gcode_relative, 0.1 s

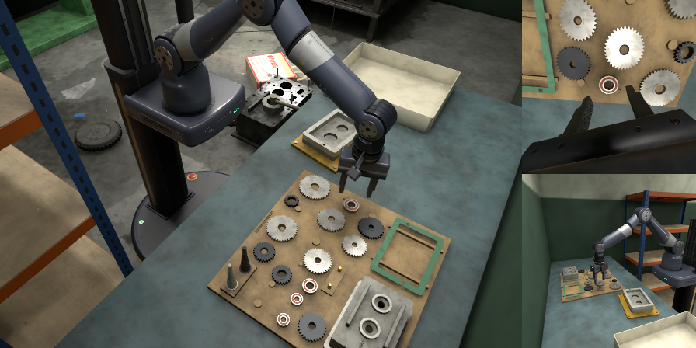R 636 -13 85, 0 0 -100, -92 -38 0, 57. Base. Camera 800 -662 811, -39 56 -73, 82 58 0

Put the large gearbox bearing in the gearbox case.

G91 G1 X-0.2 Y-0.1 Z-9.8 A0.0 B0.0 C0.0 S54.8
